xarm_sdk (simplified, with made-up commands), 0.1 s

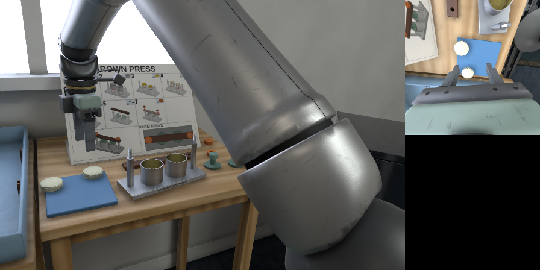R 651 134 129, 0 0 -100, -98 -20 0, 62. Base. Camera -62 213 421, 82 -46 -36, -46 -88 8
arm.set_servo_cartesian([651.2, 133.9, 129.1, 180.0, -0.2, -78.7])
arm.set_gripper_position(483)
base.move(0.0, 0.0, 0.0)

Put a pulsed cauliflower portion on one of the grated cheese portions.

arm.set_servo_cartesian([658.4, 181.9, 106.8, 180.1, -0.1, -78.7])
